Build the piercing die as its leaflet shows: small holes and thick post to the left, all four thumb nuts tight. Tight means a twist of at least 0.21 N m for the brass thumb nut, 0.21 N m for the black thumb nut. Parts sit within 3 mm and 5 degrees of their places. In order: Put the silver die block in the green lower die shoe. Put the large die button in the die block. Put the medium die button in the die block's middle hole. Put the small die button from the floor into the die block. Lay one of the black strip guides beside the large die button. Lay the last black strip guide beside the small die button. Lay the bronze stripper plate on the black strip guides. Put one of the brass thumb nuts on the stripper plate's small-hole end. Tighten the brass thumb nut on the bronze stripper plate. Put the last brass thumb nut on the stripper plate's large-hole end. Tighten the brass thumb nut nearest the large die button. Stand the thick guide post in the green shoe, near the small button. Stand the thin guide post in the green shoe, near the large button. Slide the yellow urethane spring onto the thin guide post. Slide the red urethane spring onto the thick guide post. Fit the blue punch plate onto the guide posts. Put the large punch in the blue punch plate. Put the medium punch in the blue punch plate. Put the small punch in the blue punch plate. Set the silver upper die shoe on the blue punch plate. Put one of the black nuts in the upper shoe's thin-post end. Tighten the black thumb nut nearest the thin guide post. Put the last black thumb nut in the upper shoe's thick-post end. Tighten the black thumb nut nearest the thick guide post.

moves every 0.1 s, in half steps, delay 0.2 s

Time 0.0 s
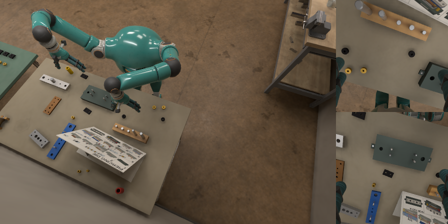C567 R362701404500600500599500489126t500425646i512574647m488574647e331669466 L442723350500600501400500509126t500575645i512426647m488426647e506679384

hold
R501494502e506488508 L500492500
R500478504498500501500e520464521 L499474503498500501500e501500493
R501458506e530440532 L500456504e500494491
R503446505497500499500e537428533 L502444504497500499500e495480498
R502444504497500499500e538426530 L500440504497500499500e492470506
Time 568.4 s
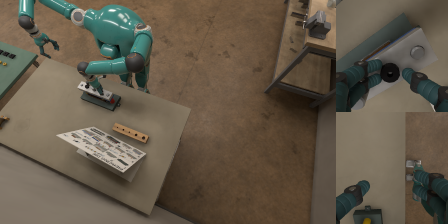C567 R300733463500600500538500593062t500460645i512539647m488539647e285675537 L389750394501600498551498414026t500522645i512479647m488479647e461674388

L499500498500552500500t500498499i500501499m500502499
L499502498500594500500t500488495i500508497m500509497
L500502500500614500500t500478490i500516494m500516493e504514494
L498500501500618500500t500475487i500519492m500519491
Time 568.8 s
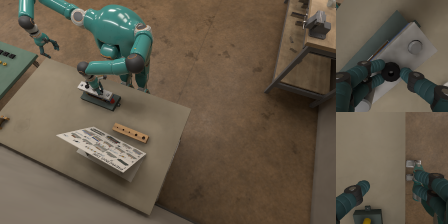C567 R300733463500600500538500593062t500460645i512539647m488539647e285675537 L389750394500600498526498403020t500519646i512482647m488482647e461675388

L498500501499618498500t500474486i500520491m500521490
L499498503498618501500m500520491
L499498503498620501500i500519492e504512498
L499498503500618500500t500475487
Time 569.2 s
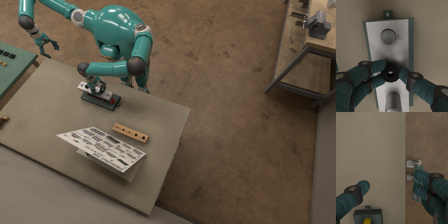C567 R300733463500600500538500593062t500460645i512539647m488539647e285675537 L388751394500600499441499419015t500517645i512484646m488484646e462679386

L499498503499618498500
L501500502500618500500
L501498502498620501500
L501498502498618501500e503508497
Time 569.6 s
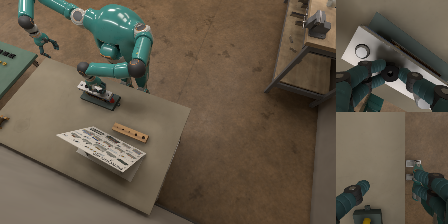C567 R300733463500600500538500593062t500460645i512539647m488539647e285675537 L388751394499600500401499484015t500517644i512484646m488484646e462683386

L502498504500618500500
L503498503500618500500
L503498501500618500500
L503498501500618500500e499508498
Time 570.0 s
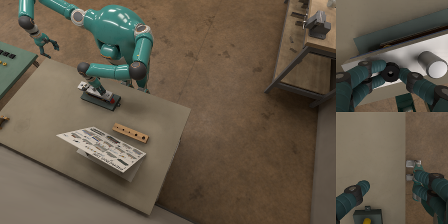C567 R300733463500600500538500593062t500460645i512539647m488539647e285675537 L388751395499600501434499575015t500517644i512484646m488484646e462686385

L503500501500618500500
L503498501498618501500
L503498501498618501500
L503498501499618498500e500506500
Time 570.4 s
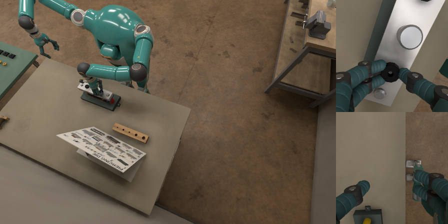C567 R300733463500600500538500593062t500460645i512539647m488539647e285675537 L389751395500600501506499600015t500517644i512484646m488484646e462689384

L502498499499618498500
L502500499500610500500
L502498499500570500500
hold
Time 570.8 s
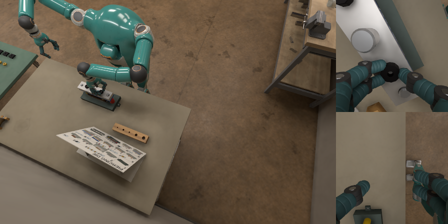C567 R300733463500600500538500593062t500460645i512539647m488539647e285675537 L389751395501600500587499549015t500517644i512484646m488484646e462691384

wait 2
Lt500487494i500510496m500511496
L502498499t500501500i500501500m500501500
L502498499500498500500t500502500i500499500m500499500
L502496499500490500500t500503500i500498500m500498500
L502486499502454499500t500503500i500497500m500497500
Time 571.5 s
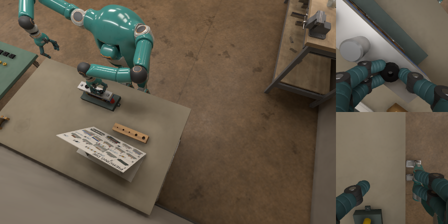C567 R300733463500600500538500593062t500460645i512539647m488539647e285675537 L389751395501600500595499531017t500517644i512483646m488483646e462692384

L502476499502414499500t500502500e502476504
L500482500500394500500i500499499m500499499e503474503
L498494501500390500500t500501500i500499500m500499500e502482504
L499500503500392500500t500502500m500499500
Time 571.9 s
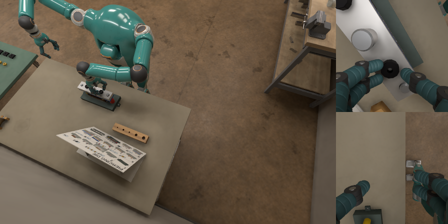C567 R300733463500600500538500593062t500460645i512539647m488539647e285675537 L389748395501600501579499561024t500521645i512480646m488480647e463690384

L498498501500392500500t500502501i500499501
L500504500501390502500i500499500m500499500
L499500498501390502500i500499500m500499500
L500498500500392500500m500499500e502482504
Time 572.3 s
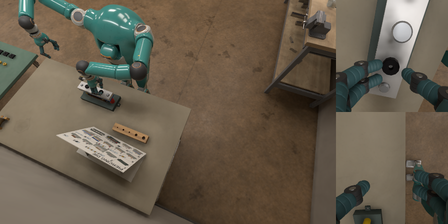C567 R300733463500600500538500593062t500460645i512539647m488539647e285675537 L389747395500600501519499598026t500522645i512479646m488479646e463686385

L498498501500392500500
L498500501500390500500
L499500498501392502500
L499500498501392502500e500482504
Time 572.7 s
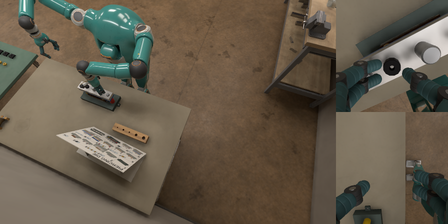C567 R300733463500600500538500593062t500460645i512539647m488539647e285675537 L389747395499600500432499574028t500523646i512478646m488478646e463684385

L502500499502390499500
L500500500502392499500
L499502498500392500500
L499512498500392500500e495486504
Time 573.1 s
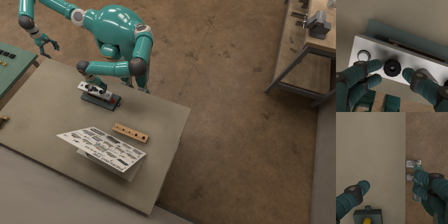C567 R300733463500600500538500593062t500460645i512539647m488539647e285675537 L389747394499600500400499500028t500523646i512478646m488478646e463680386

L500522500500398500500e494492502
L501516502500436500500e498496501
hold
L502500499
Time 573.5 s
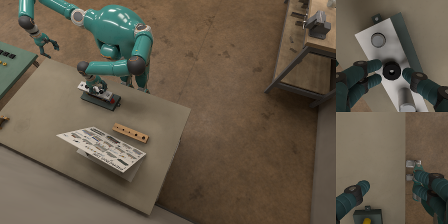C567 R300733463500600500538500593062t500460645i512539647m488539647e285675537 L389750394500600499430499428028t500523646i512478646m488478646e462678387

L502500499500500500500
hold
Lt500495500i500504500m500504500
L496502500i500505500
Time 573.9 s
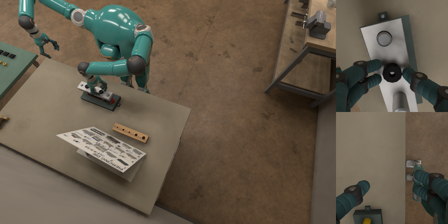C567 R300733463500600500538500593062t500460645i512539647m488539647e285675537 L389751394500600499438499422028t500523646i512478646m488478646e462678387

L495502498500502500500t500495500m500504500
Lt500501500i500505500m500504500
L498500501500508500500i500505500m500499500
L498500501500540500500t500494498i500503499m500504499
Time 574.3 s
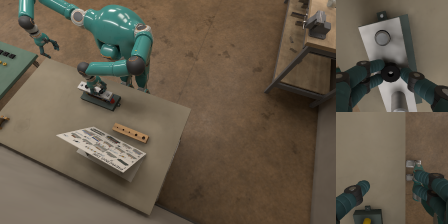C567 R300733463500600500538500593062t500460645i512539647m488539647e285675537 L388751394500600499437499422021t500519646i512482647m488480647e461678387

L498500501500572500500t500482493i500511496m500512496
L498500501500586500500t500477490i500515493m500516494
L498500501500590500500t500482492i500514494m500512495
L499498503498590501500t500480491i500516493m500515494e502506499
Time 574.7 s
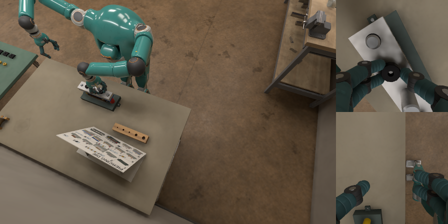C567 R300733463500600500538500593062t500460645i512539647m488539647e285675537 L388751394499600499413499450019t500518645i512483647m488482646e462680386

L499498503498590501500i500515494
L501498502500590500500
L501498502500588500500t500481492
L501498502500572500500
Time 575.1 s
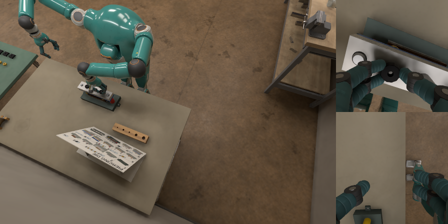C567 R300733463500600500538500593062t500460645i512539647m488539647e285675537 L388751394499600500401499516018t500518645i512483646m488482646e462682386

L501498502500558500500
L501498502500550500500
L500498500500548500500
L500498500500550500500e500498500
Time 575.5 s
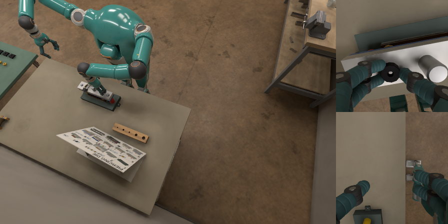C567 R300733463500600500538500593062t500460645i512539647m488539647e285675537 L388751395499600501422499563018t500518645i512483646m488482646e462685385

L500498500498550501500
L501498502498548501500
L500498500500548500500
L500498500500550500500
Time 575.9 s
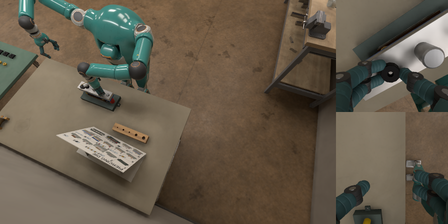C567 R300733463500600500538500593062t500460645i512539647m488539647e285675537 L388751395499600500450499587018t500518645i512483646m488482646e462685385

L500498500500550500500t500479491i500516494m500516494
L500498500500550500500t500477489i500518492m500518493
L500498500500550500500t500474487i500521491m500519492
L500498500500550500500t500473486i500522490m500520491
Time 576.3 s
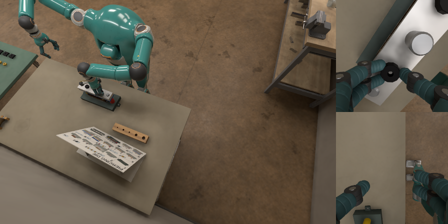C567 R300733463500600500538500593062t500460645i512539647m488539647e285675537 L389751395500600501486499599018t500518645i512483646m488483646e462687385

L500498500500548500500i500523490m500519492
L498498501500536500500m500517493
L496498502500522500500
L496498502500518500500
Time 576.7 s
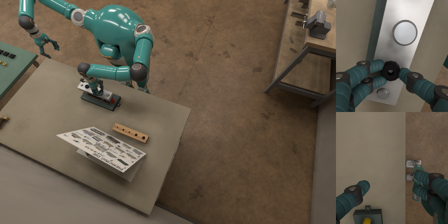C567 R300733463500600500538500593062t500460645i512539647m488539647e285675537 L389751395500600501521499598016t500517645i512482647m488486645e463689384

L498498501500518500500
L498498501500518500500t500475487i500525489e498494501
L496498502500516500500
L496498502500516500500
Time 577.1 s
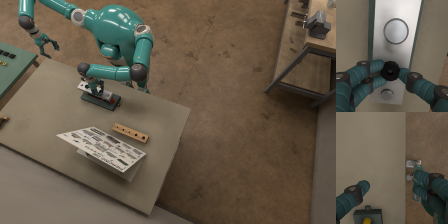C567 R300733463500600500538500593062t500460645i512539647m488539647e285675537 L389751395500600501534499594015t500516644i512482647m488486645e463689384

L500500500500494500500
hold
hold
hold
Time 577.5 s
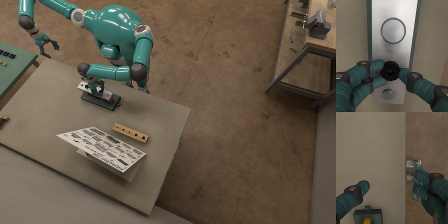C567 R300733463500600500538500593062t500460645i512539647m488539647e285675537 L389751395500600501537499593015t500516644i512482647m488486645e463689384

hold
L498498501t500487495i500513495m500508497
Lt500499500i500501500m500501500
Lt500501500i500499500m500499500
L499498503498490501500t500503500i500498500m500497500
L499498503500452500500t500503500i500497500m500497500
L500500500500422500500
L500500500500442500500m500499499
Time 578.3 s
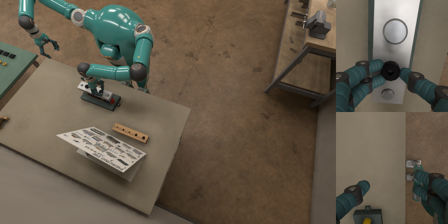C567 R300733463500600500538500593062t500460645i512539647m488539647e285675537 L389751395500600500533500595020t500519645i512480647m488483646e463688384

L500500500500478500500t500500499
hold
hold
Lt500498501i500505499m500501501
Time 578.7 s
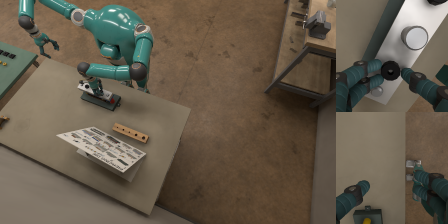C567 R300733463500600500538500593062t500460645i512539647m488539647e285675537 L389751395500600500494500600024t500521645i512478647m488481645e462687384

L499500503500502500500i500506499m500502501
Lt500497501i500506500
L498500501500504500500t500501500i500501500m500499500
L500500500500510500500t500491496i500508497m500507497
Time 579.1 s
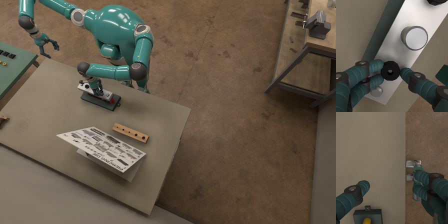C567 R300733463500600500538500593062t500460645i512539647m488539647e285675537 L389751395500600500495500600022t500520645i512480647m488481646e462687384

L500502500500518500500t500480491i500516493m500515494
L500500500500520500500t500473486i500522490m500521491
L501500502500520500500t500475487i500521491m500519492
L498500501500520500500t500475488i500522491
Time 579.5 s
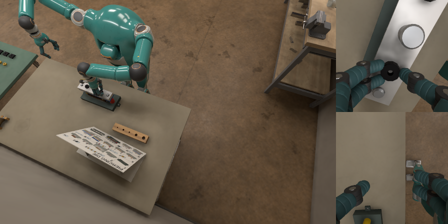C567 R300733463500600500538500593062t500460645i512539647m488539647e285675537 L389751395500600500504500600018t500518644i512482646m488483645e462688384

L498498501500522500500m500518493
L498498501500522500500
L499498503500520500500
L499498503500516500500
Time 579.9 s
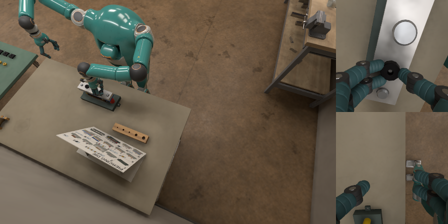C567 R300733463500600500538500593062t500460645i512539647m488539647e285675537 L389751395500600500519500598016t500516644i512481646m488485645e462689384

L496498502500512500500i500524490m500515494
L496498502500508500500
L497498503500508500500
L497498503500508500500
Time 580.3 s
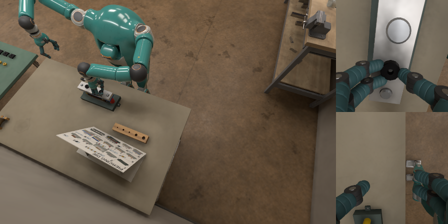C567 R300733463500600500538500593062t500460645i512539647m488539647e285675537 L389751395501600500529500596016t500516644i512481646m488486645e462689384

L497498503500508500500
L497498503500510500500
L497498503500510500500
L496498502502508499500
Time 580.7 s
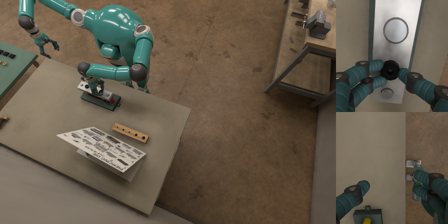C567 R300733463500600500538500593062t500460645i512539647m488539647e285675537 L389751395501600500533500594015t500516644i512481646m488486645e462689384

L496498502502508499500
L497498503501508502500
L497498503501510502500
L498498501500514500500
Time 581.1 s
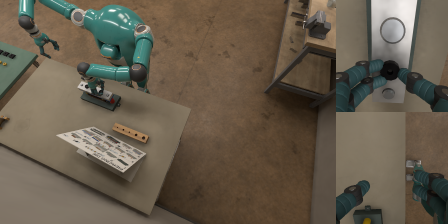C567 R300733463500600500538500593062t500460645i512539647m488539647e285675537 L389751395501600500538499592015t500516644i512481646m488486645e462689384

L496498502500520500500
L497498503500522500500e498494501
L497498503500524500500
L496498502500524500500t500477489i500525489
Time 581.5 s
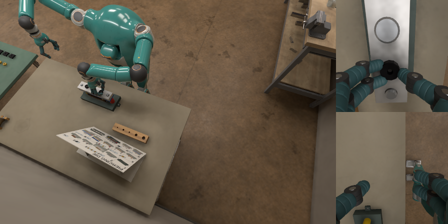C567 R300733463500600500538500593062t500460645i512539647m488539647e285675537 L389751395501600500548500588015t500516644i512481646m488487645e462690384

L498500501500492500500
hold
hold
hold
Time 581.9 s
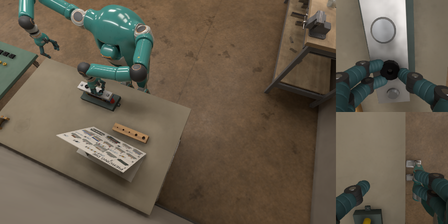C567 R300733463500600500538500593062t500460645i512539647m488539647e285675537 L389751395501600500550500587015t500516644i512481646m488487645e462689384

hold
L499500503500500500500t500488495i500513495m500507497
Lt500500499i500501500m500501500
Lt500502500i500499500m500499500
Lt500503500i500498500m500497500
Li500498500
L500500500
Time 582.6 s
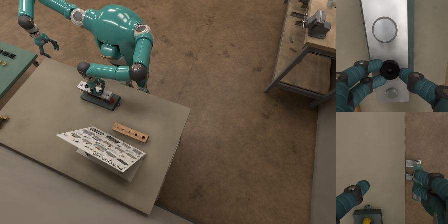C567 R300733463500600500538500593062t500460645i512539647m488539647e285675537 L389751395501600500550500587019t500518644i512479647m488485645e462689384

L500496500
L500490500
L500482500
L500474500
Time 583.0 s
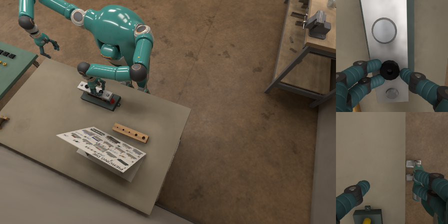C567 R300733463500600500538500593062t500460645i512539647m488539647e285675537 L389751395501600500550500587023t500520644i512477647m488482645e462689384

L500476500t500501500i500501499m500498500
Lt500502501i500501500m500497501
Lt500503501m500496501
hold
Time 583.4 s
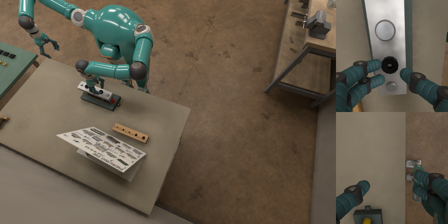C567 R300733463500600500538500593062t500460645i512539647m488539647e285675537 L389746395501600500550500587023t500520644i512478646m488482645e462687385

hold
L520490501
L543478500
L566466497
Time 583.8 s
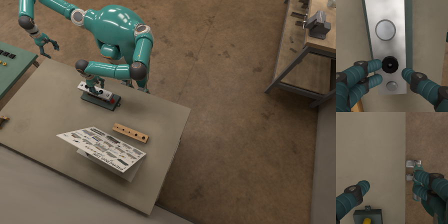C567 R300733463500600500538500593062t500460645i512539647m488539647e285675537 L390746395501600500550500587027t500522645i512478647m488479646e462687385

L585458496502500499500
L593454494
L593456494
L595458496e595478537
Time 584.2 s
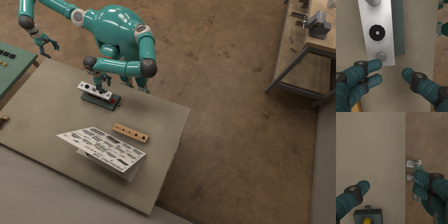C567 R300733463500600500538500593062t500460645i512539647m488539647e285675537 L405738394501600500550500587027t500522645i512478647m488479646e476683386

L595460496e594478544
L595464494e591484549
L593472494502500499500
L576486495
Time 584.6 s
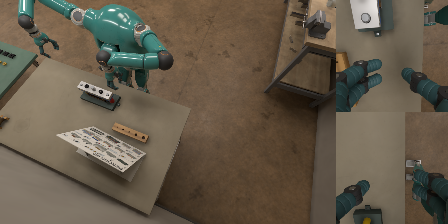C567 R300733463500600500538500593062t500460645i512539647m488539647e285675537 L426728393501600500550500587027t500522645i512478647m488479646e498679394

L555504497
L527506498
L508502499
hold
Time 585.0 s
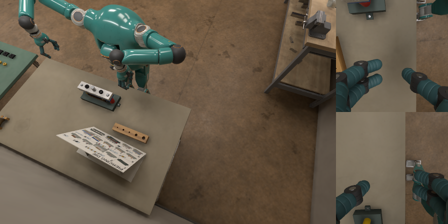C567 R300733463500600500538500593062t500460645i512539647m488539647e285675537 L441726392500600501550499587027t500522645i512478647m488479646e513678404

hold
hold
hold
hold
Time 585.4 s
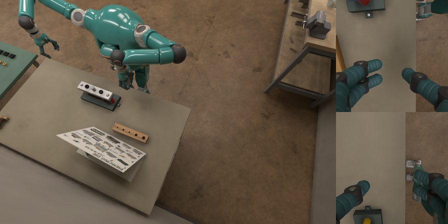C567 R300733463500600500538500593062t500460645i512539647m488539647e285675537 L442727392501600501550499587027t500522645i512478647m488479646e514678405

hold
hold
hold
hold
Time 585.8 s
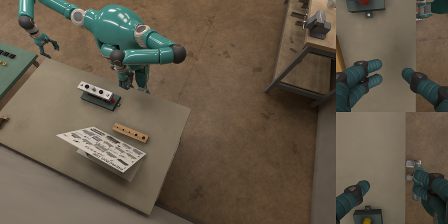C567 R300733463500600500538500593062t500460645i512539647m488539647e285675537 L442727392501600501550499587027t500522645i512478647m488479646e514678405

hold
hold
hold
hold
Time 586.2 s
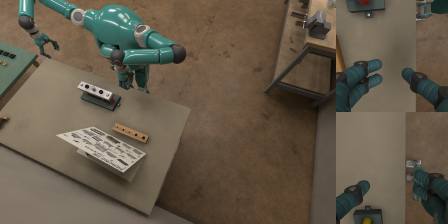C567 R300733463500600500538500593062t500460645i512539647m488539647e285675537 L442727392501600501550499587027t500522645i512478647m488479646e514678405

done
